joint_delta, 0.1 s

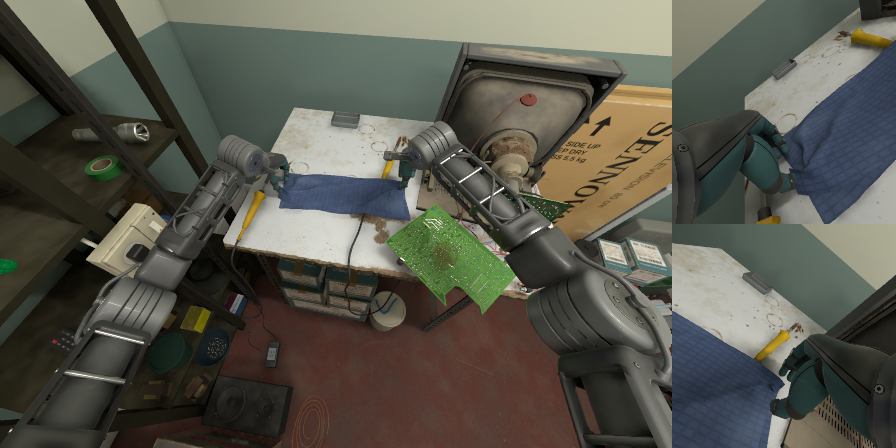R joints 81 15 -75 53 52 -66 41, 764 -113 817, -1 -1 -100, 100 -3 -1, 37, tips 15 21 124, 21 72 125, 4 73 125, -12 73 122. L joints 54 26 -35 70 35 -70 16, 734 250 781, 4 -1 -100, -99 9 -4, 32, tips 15 -24 124, 21 -70 126, 4 -71 125, -13 -71 121. Torso joints 166. Base. Head 8 55. Camera 231 10 1320, 57 8 -82, 14 -99 0

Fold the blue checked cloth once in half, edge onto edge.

R500500500500500500500499t500500500i500500500m500500500r500500500 L491499499498496511501501t500500500i500500500m500499500r500500500 B500500500 E500500
